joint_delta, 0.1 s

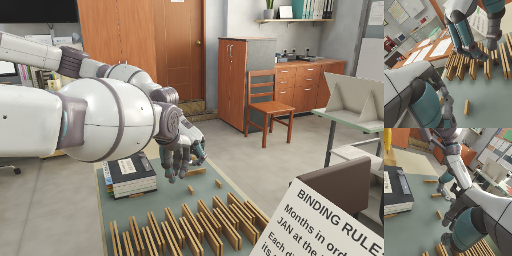R joints 89 20 -102 82 84 -34 3, 711 145 936, -4 6 -100, 48 87 3, 14, tips 21 41 153, 33 75 154, 9 75 154. L joints 69 53 -77 85 77 -37 -5, 762 287 894, 5 -3 -100, -82 58 -5, 9, tips 24 -36 133, 26 -76 135, 9 -55 79. Torso joints 559. Base. Camera 751 -590 1351, 2 94 -34, 100 -2 -2

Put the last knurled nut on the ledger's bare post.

R501500500500500500500500i500500500m500500500 L466559508603332495737491t500495498i501505498m500499499 B500500500
